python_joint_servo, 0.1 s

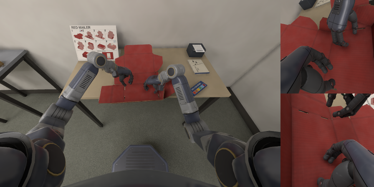R joints 17 35 -33 89 41 -89 -33, 507 -73 778, -2 -4 -100, 52 85 -4, 42, tips 15 17 124, 23 74 124, 6 74 125, -10 40 66, -21 39 60. L joints 34 55 -59 87 66 -80 -13, 521 82 835, -10 -7 -99, -62 79 1, 20, tips 15 -30 125, 24 -65 126, 6 -64 125, -10 -40 66, -21 -39 59. Torso joints 469. Base. Head 0 55. Camera 103 1 1319, 57 0 -82, 0 -100 0
right.servo_j([0.303, 0.603, -0.572, 1.560, 0.713, -1.557, -0.584])
right.gripper.move(0.042)
right.move_thumb(0.015, 0.017, 0.124)
right.move_index(0.023, 0.074, 0.124)
right.move_middle(0.006, 0.074, 0.125)
right.move_ring(-0.010, 0.040, 0.066)
right.move_little(-0.021, 0.039, 0.060)
left.servo_j([0.599, 0.965, -1.031, 1.523, 1.154, -1.393, -0.230])
left.gripper.move(0.020)
left.move_thumb(0.015, -0.030, 0.125)
left.move_index(0.024, -0.065, 0.126)
left.move_middle(0.006, -0.064, 0.125)
left.move_ring(-0.010, -0.040, 0.066)
left.move_little(-0.021, -0.039, 0.059)
torso.move(0.469)
base.move(0.000, 0.000, 0.000)
head.move(-0.002, 0.961)

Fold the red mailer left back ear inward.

right.servo_j([0.303, 0.595, -0.578, 1.538, 0.704, -1.549, -0.597])
right.gripper.move(0.044)
right.move_index(0.023, 0.076, 0.125)
right.move_middle(0.007, 0.076, 0.125)
right.move_ring(-0.010, 0.040, 0.067)
right.move_little(-0.021, 0.039, 0.059)
left.servo_j([0.679, 0.930, -0.993, 1.567, 1.156, -1.424, -0.134])
left.move_thumb(0.015, -0.029, 0.124)
left.move_middle(0.006, -0.065, 0.125)
torso.move(0.468)
